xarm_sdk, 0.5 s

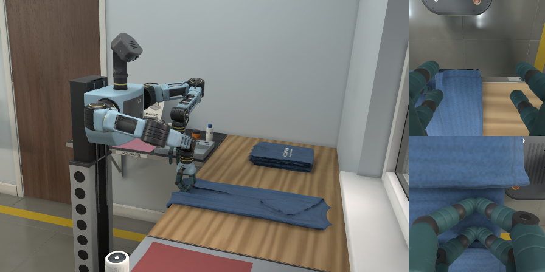R 376 -2 16, 0 0 -100, -100 0 0, 0, tips 18 -6 130, 19 4 131, -19 4 130, -19 -5 131. L 292 121 112, 0 0 -100, 0 100 0, 80, tips 18 48 131, 19 -48 131, -19 -48 131, -19 48 131. Base. Camera 875 -1558 779, -25 92 -30, 96 28 5
right.set_servo_cartesian([376.0, -2.3, 16.2, -179.8, 0.0, -89.8])
right.set_gripper_position(0)
right.move_thumb(18.3, -5.8, 129.6)
right.move_index(18.6, 3.5, 130.5)
right.move_middle(-18.6, 4.4, 130.4)
right.move_ring(-18.6, -5.0, 130.9)
left.set_servo_cartesian([292.4, 120.6, 111.6, 179.9, -0.1, 180.0])
left.set_gripper_position(609)
left.move_thumb(18.5, 48.3, 131.1)
left.move_index(18.6, -47.9, 131.4)
left.move_middle(-18.6, -47.9, 131.4)
left.move_ring(-18.6, 48.0, 131.2)
base.move(0.0, 0.0, 0.0)

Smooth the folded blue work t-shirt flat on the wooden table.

right.set_servo_cartesian([368.6, -2.2, 17.2, -180.0, -0.1, -89.7])
right.move_thumb(18.4, 15.9, 116.6)
right.move_index(18.6, -29.4, 105.2)
right.move_middle(-18.6, -28.3, 106.4)
right.move_ring(-18.6, 28.3, 105.3)
left.set_servo_cartesian([293.4, 120.8, 111.4, 180.0, -0.2, 179.5])
left.set_gripper_position(613)
left.move_thumb(18.5, 47.8, 131.1)
left.move_index(18.6, -48.3, 131.3)
left.move_middle(-18.6, -48.3, 131.4)
left.move_ring(-18.6, 48.4, 131.1)
base.move(-0.1, 0.0, 0.0)
